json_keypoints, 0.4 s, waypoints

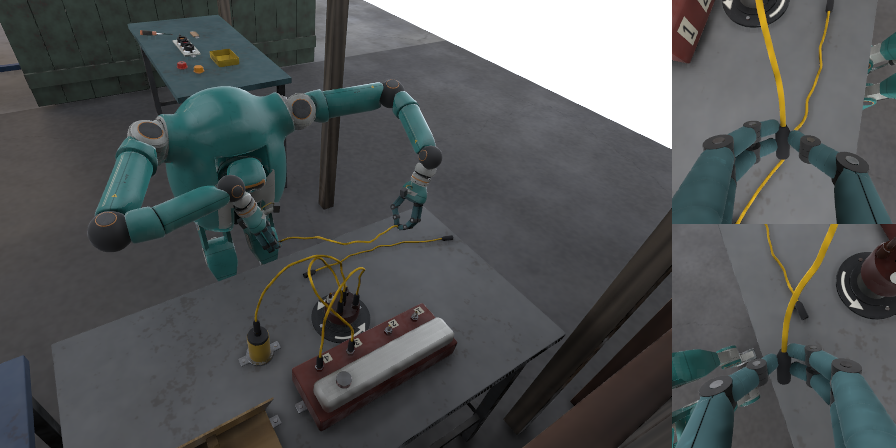R 328 3 119, 18 41 -90, 95 -31 5, 9, tips 0 -14 144, 12 11 146, -12 13 146. L 432 402 113, 14 -42 -90, -98 -19 -6, 8, tips 0 12 143, 12 -13 145, -12 -14 145. Base. Camera 1148 -338 1006, -61 42 -67, 51 85 6
{"right": {"points": [306.7, -46.6, 225.9, 314.2, 7.0, 117.8, 341.6, -2.0, 119.2], "thumb": [0.0, -14.1, 144.4], "index": [11.5, 11.0, 145.8], "middle": [-11.5, 12.7, 146.1]}, "left": {"points": [415.9, 452.8, 220.1, 418.6, 399.4, 111.7, 446.4, 404.8, 113.5], "thumb": [0.0, 12.2, 142.8], "index": [11.5, -12.9, 145.2], "middle": [-11.5, -13.7, 145.3]}, "base": [0.0, 0.0, 0.000]}

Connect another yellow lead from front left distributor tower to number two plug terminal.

{"right": {"points": [306.7, -45.7, 226.0, 318.4, 6.4, 118.1, 337.4, 0.2, 119.0], "thumb": [0.0, 4.3, 136.0], "index": [11.5, -3.1, 139.6], "middle": [-11.5, -2.4, 139.9]}, "left": {"points": [415.9, 453.7, 219.7, 422.7, 401.0, 111.7, 442.2, 404.8, 112.9], "thumb": [0.0, -2.0, 135.7], "index": [11.5, 0.4, 139.8], "middle": [-11.5, -0.4, 140.0]}, "base": [0.7, 61.5, -0.002]}
